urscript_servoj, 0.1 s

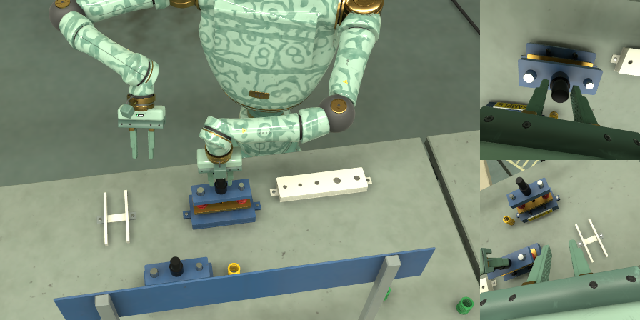R joints 88 63 -87 127 -147 83 35, 476 -240 264, 57 10 -82, 17 -98 0, 30. L joints 79 1 -87 75 111 -109 124, 449 -47 158, -1 1 -100, -26 96 1, 37. Torso joints 450. Base. Camera 1324 185 1528, -57 -12 -82, -20 98 0
servoj([1.5295, 1.1002, -1.5256, 2.2164, -2.5588, 1.4495, 0.6184]) # right
rq_move(186) # right
servoj([1.3773, 0.0238, -1.5128, 1.3145, 1.9387, -1.9042, 2.1647]) # left
rq_move(169) # left
set_torso([0.450])
set_base([0.000, 0.000, 0.0000])

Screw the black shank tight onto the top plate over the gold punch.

servoj([1.4096, 0.0291, -1.5575, 1.3247, 1.9499, -1.8535, 2.6210]) # left
set_base([0.000, 0.000, 0.0003])
